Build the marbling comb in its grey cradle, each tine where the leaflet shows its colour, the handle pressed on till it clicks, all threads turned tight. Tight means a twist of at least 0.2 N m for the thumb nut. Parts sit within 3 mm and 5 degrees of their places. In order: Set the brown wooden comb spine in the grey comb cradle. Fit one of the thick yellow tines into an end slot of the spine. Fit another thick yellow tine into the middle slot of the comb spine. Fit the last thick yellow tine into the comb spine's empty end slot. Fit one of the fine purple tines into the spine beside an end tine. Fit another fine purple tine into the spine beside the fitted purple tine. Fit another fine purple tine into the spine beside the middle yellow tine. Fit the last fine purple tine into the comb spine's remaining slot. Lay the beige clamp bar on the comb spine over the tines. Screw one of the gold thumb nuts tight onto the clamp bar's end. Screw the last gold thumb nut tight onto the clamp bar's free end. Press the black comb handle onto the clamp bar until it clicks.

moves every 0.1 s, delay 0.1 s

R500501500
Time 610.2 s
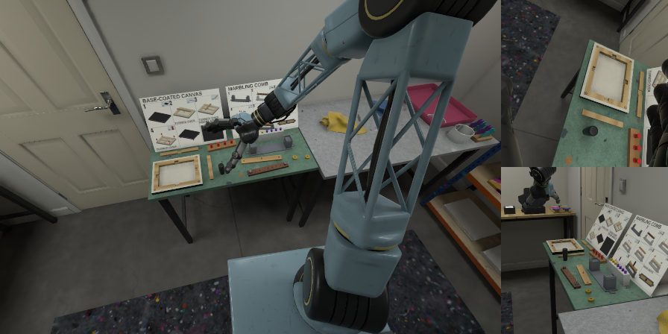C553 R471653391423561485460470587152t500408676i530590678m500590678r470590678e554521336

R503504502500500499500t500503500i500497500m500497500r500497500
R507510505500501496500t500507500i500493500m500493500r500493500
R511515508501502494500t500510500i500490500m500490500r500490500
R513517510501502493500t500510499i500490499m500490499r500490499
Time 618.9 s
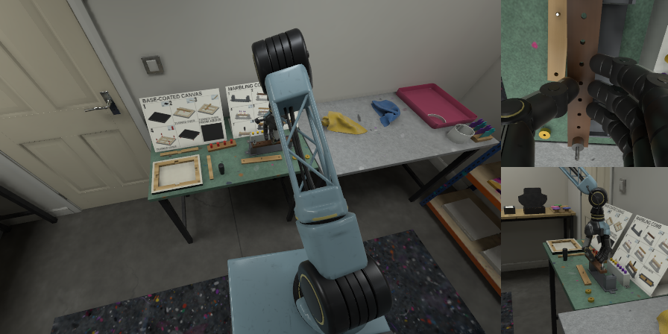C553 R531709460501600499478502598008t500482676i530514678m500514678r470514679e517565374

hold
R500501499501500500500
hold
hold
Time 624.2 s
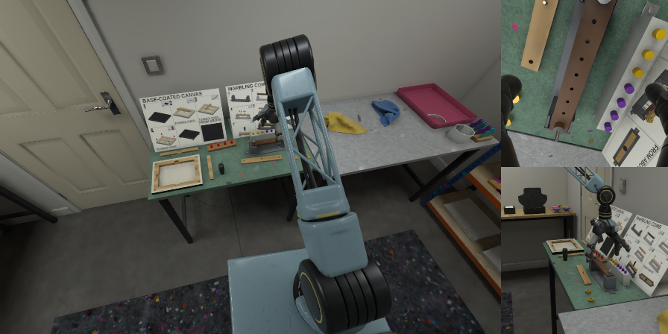C553 R526707468498600499443500582133t500420677i530625657m500577678r470624657e521568377

R492502506499468502500t500507499m500490500
R492503505499468502500t500506499m500489500
R491503505499468502500t500507500m500489501
R490503505499468502500t500507500m500488500
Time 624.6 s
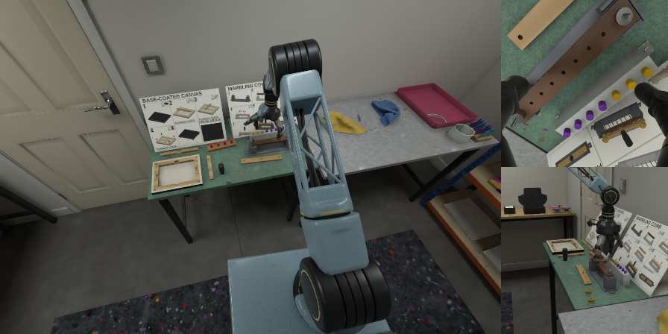C553 R523707470497600496411499546112t500428676i530625657m500564678r470624657e527571380

R491503506499467502500t500508500m500488500
R491503506498467503500t500509500m500488500
R491503506498468502500t500509500m500489500
R491503506499468502500t500509500m500489500
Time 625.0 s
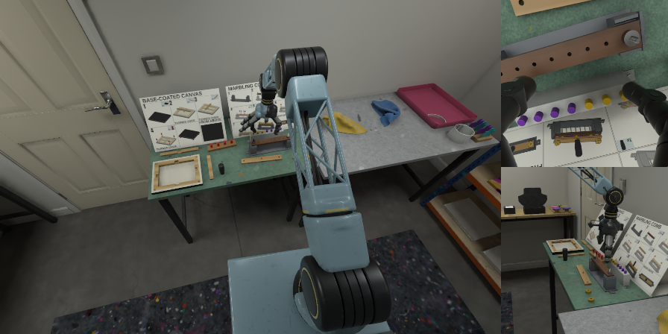C553 R519708473497600492400497498090t500437676i530625657m500550678r470624657e531576383

R490502506499468501500t500509500m500489500e500510505
R491503506499468500500t500509500m500488500e497512505
R490504505498468499500t500509500m500488500e496512504
R490503505498468499500t500510500m500488500e495513505
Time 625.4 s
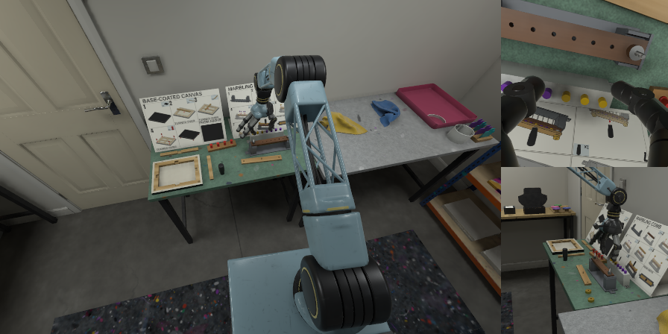C553 R515709475502599489412496452067t500446676i530625657m500536678r470625657e531582385

R490503506498468499500t500511500m500488500
R490503505498467499500t500512500m500488500
R490504505498467499500t500512500m500495500
R490503505499468499500t500512500m500495500
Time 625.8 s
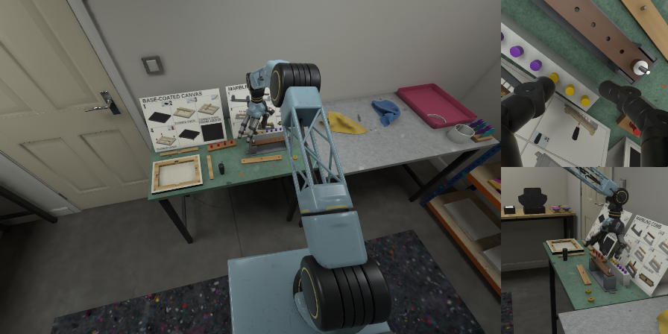C553 R511710478508599488446495416041t500459676i530625657m500523678r470625657e529588387

R490503505499468499500t500512500
R490503505499467498500t500512500
R490503505498468498500t500505500
R491502505498469499500t500503499i500498502m500493498r500498502
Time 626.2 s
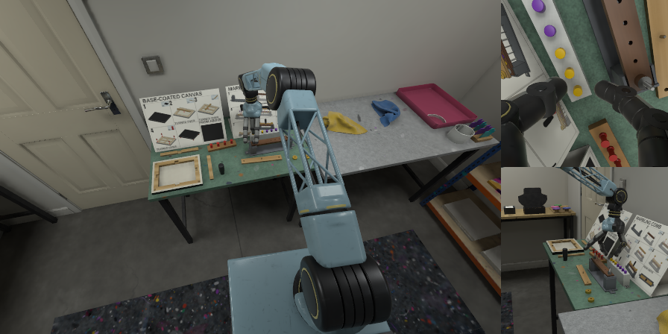C553 R506711480516598492496492400026t500471676i530625657m500521678r470624657e526591387

R493502504499474499500t500502500i500500499m500500499r500501500
R495502502500481499500t500505500m500501500
R496502501500488499500i500501499
R498501501500495500500t500501500m500498500r500499501
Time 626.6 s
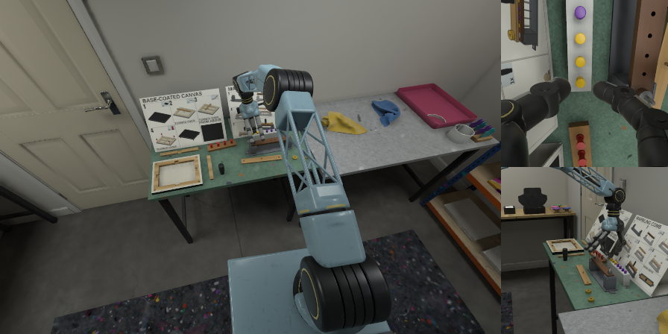C553 R504711481519598495521491403022t500474676i530621660m500520678r470625656e525591387

Rt500506498i500501499m500489497r500496504
Rt500501500i500503497m500499500r500499500
Rt500501500i500503497m500504501
R500503499t500500501r500502498
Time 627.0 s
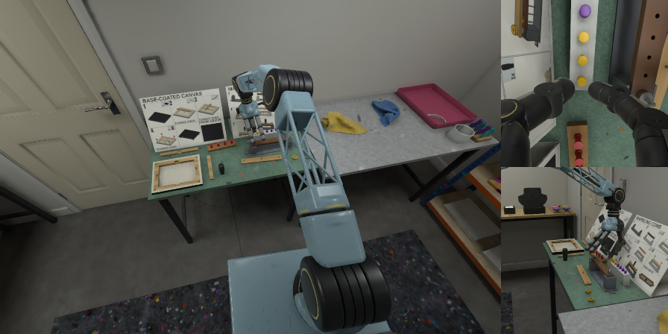C553 R504711481519598496522492403017t500477675i530621661m500517677r470623658e525591387

R500507499
R500510499i500505496
R499512500
R499513500i500503497
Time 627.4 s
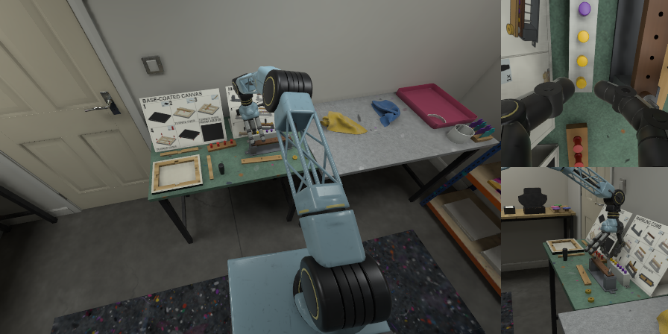C553 R504715481519598496522491403020t500477676i530625657m500521678r470625657e525593388

R500512500
R500509500
R500506500
R500504499
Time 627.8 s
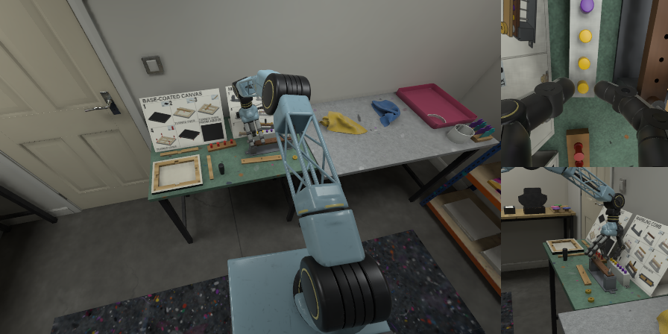C553 R504718481519598496522492403020t500477676i530625657m500521678r470625657e525596389

hold
hold
R500502500
Rt500504500m500497500
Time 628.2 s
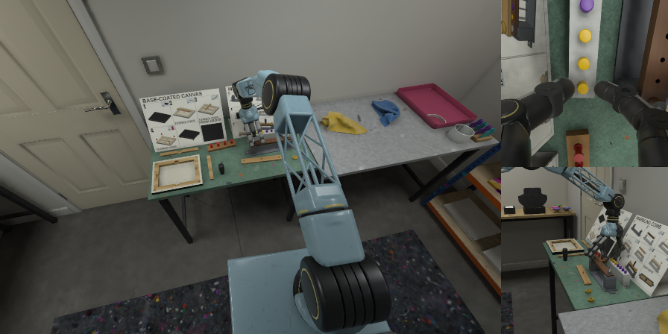C553 R504718481519598496522492403020t500477676i530625657m500521678r470625657e525596389

Rt500505500m500495500
Rt500505500
Rt500506500m500495500
Rt500506499m500495500
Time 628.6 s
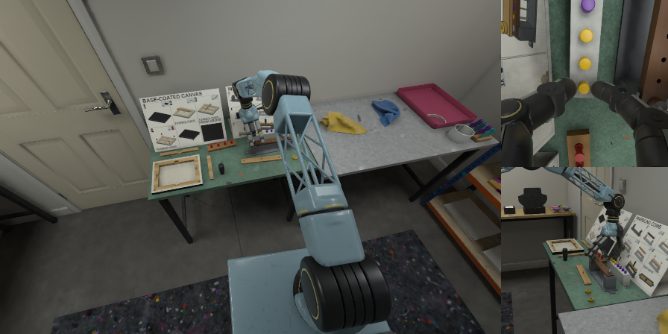C553 R504718481518598496522492403014t500480677i530625657m500517678r470625657e525596388

Rt500507499m500499500
Rt500507499m500500499
Rt500507499
Rt500502499i500499501m500493498r500499501
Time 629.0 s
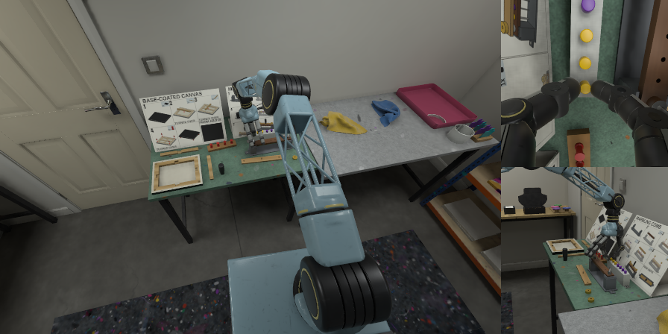C553 R504718482518598496522492403009t500484676i530625657m500517678r470625657e525596388

Rt500504498i500493506m500488496r500493506
hold
Ri500493506r500492506
Ri500492506m500491497r500492506
Ri500492506r500492506
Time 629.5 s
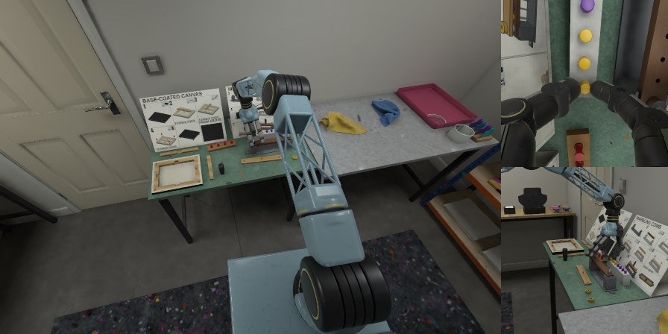C553 R504718481519598496522492403009t500484676i530618663m500516678r470617663e525596389

Ri500492506r500492505
R500501499i500492505r500492505
R500499499i500494504r500492505
R500493500m500491497r500492504
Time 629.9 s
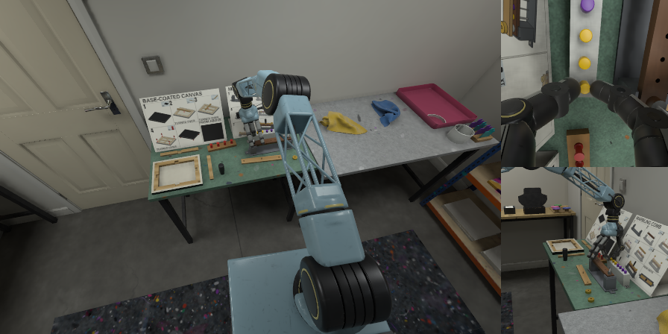C553 R504718481519598496522492403009t500483676i530608670m500516678r470607670e525595388

R501484500t500504499i500497501m500493498r500496502
R501476500i500500499m500495498r500502499
R500470500i500502498r500506497
R501470496t500503498i500504497r500506497
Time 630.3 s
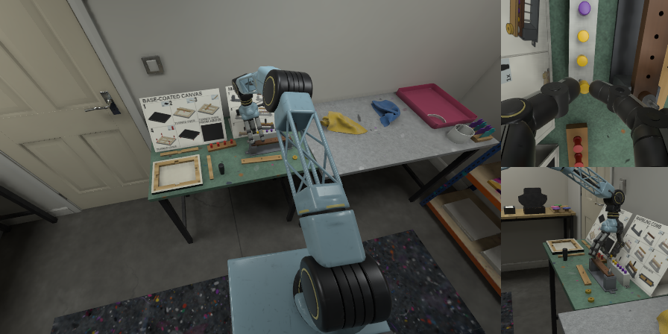C553 R504710481518598496522492403008t500483676i530605671m500515678r470604672e525589387

R504473490i500504498r500504497
R508480480
R511487471
R512494467i500501500r500502499e506463484
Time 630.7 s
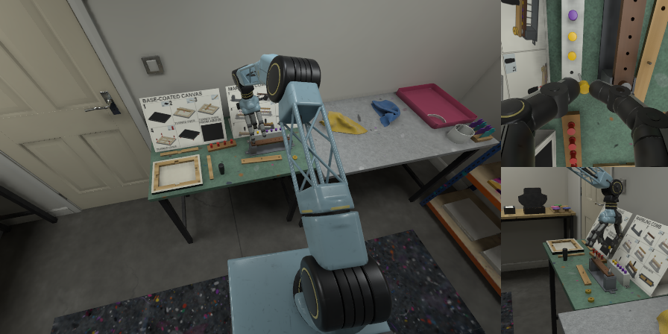C553 R506700475518598496522492403009t500483676i530610668m500515678r470608669e529575382

R512498467
R508500473
R506501482
R503502491i500501499
